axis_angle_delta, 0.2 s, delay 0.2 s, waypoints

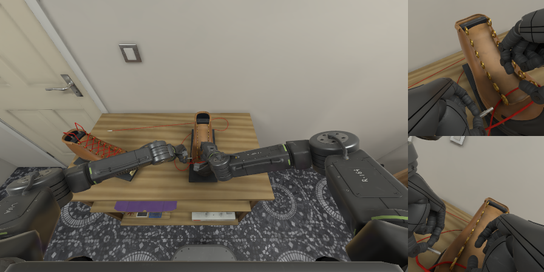R 506 13 140, 26 33 -91, 96 5 29, 6, tips 14 26 90, 15 53 92, 6 36 62, -8 34 56, -18 33 50. L 498 81 107, -11 -37 -92, -99 -2 12, 0, tips 14 -31 90, 16 -45 92, 6 -37 54, -8 -35 48, -18 -35 44. Base. Head 0 50. Camera 131 1 714, 64 0 -77, 0 -100 0

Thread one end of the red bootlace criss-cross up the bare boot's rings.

right position: 0.1 0.5 -1.2; rotation: -0.78 -0.31 -0.54 0.2; gripper: 0.6; thumb: 0.0 -0.1 0.0; index: -0.1 0.1 0.0; middle: 0.0 0.0 -0.1; ring: 0.0 0.0 0.0; little: 0.0 0.0 -0.1
left position: 0.6 -1.5 -0.7; rotation: -0.50 0.22 0.84 0.2; gripper: 0.0; thumb: 0.0 -0.4 -0.1; index: 0.1 0.3 -0.2; middle: 0.0 0.0 0.1; ring: 0.0 0.1 0.0; little: 0.0 0.0 0.0
base: 0.0 0.0 0.0
head: -0.1 0.0
